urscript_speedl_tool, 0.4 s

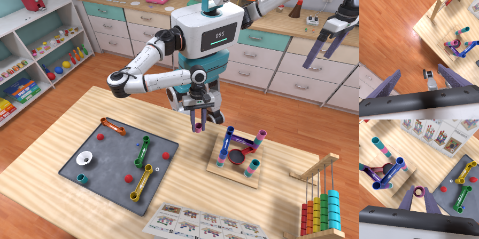R 74 694 498, 5 95 -30, -99 -1 -17, 32. L 568 459 675, 0 100 0, -86 0 -50, 128. Base. Camera 899, -1 78 62, 100 2 0

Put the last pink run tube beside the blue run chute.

speedl(in_tool([-0.026, -0.242, -0.013, 0.14, 0.25, -0.35]), a=5) # right
rq_move(254) # right
speedl(in_tool([0.000, 0.000, 0.000, 0.00, 0.00, 0.00]), a=5) # left
rq_move(0) # left
set_base([0.000, 0.000, 0.000])
